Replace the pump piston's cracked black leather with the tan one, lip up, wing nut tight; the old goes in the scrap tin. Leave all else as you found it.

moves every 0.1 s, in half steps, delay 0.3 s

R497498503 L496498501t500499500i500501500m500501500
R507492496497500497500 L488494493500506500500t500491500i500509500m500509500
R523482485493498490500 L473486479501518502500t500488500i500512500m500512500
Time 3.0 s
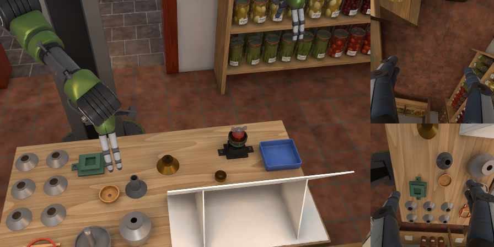C548 R448701408500600500530500405126t500425646i512574647m488574647e396620452 L590691535500600500470500595126t500575645i512426647m488426647e509633529

R547466469485496484500 L457476452499536502500t500489500i500511500m500511500
R570450456478492475500 L443468427497552505500t500489500i500511500m500511500
R584434446475492472500 L438464404495564506500t500489500i500511500m500511500
R589424442474492470500 L439462393495570506500t500489500i500511500m500511500
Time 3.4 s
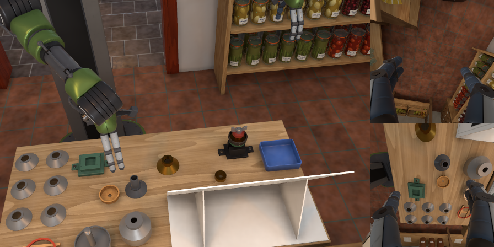C548 R452699406504600496531495405126t500425646i512574647m488574647e397619452 L587690531499600500478500598110t500564646i512437647m488437647e506636528

R587418443474492470500 L443462385493572506500t500489500i500511500m500511500
R585412443474492470500 L447462384493574504500t500489500i500511500m500511500
R580406447473494473500 L451464383493574504500t500489500i500511500m500511500
R574400449476496474500 L451464383493574504500t500489500i500511500m500511500
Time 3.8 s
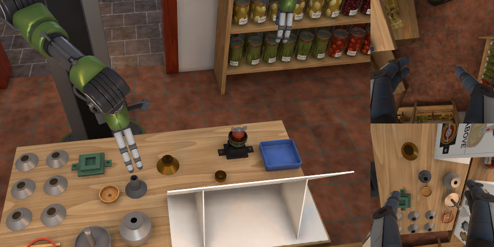C548 R467687396520597483533477408126t500425646i512574647m488574647e401614450 L577684514496600499516502599085t500552646i512449647m488449647e495641524

R569394450476496474500 L448464382495574504500t500489500i500512500m500512500
R564390450476498476500 L448464380494576502500i500507500m500507500
R559386451478498475500 L446466380496576499500t500493499i500506499m500506499
R553382455479500477500 L446466382496576499500t500496500i500504500m500504500
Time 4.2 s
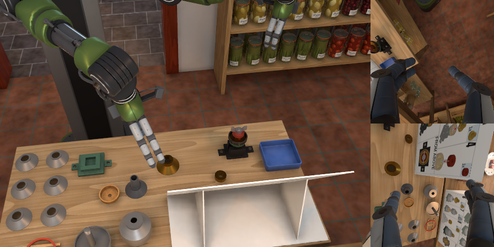C548 R480671386535589471531460414126t500425646i512574647m488574647e404609448 L569678495492600498556506583059t500539646i512462647m488462647e489643519

R546378457481500478500 L443466384496574499500t500493499i500505499m500505499
R538376460482502480500 L441466384497574497500t500486497i500511498m500511498
R532372461482504480500 L437464385496574495500t500496500i500503500m500503500
R525370463482504482500 L435464388496574495500t500503501i500499501m500499501
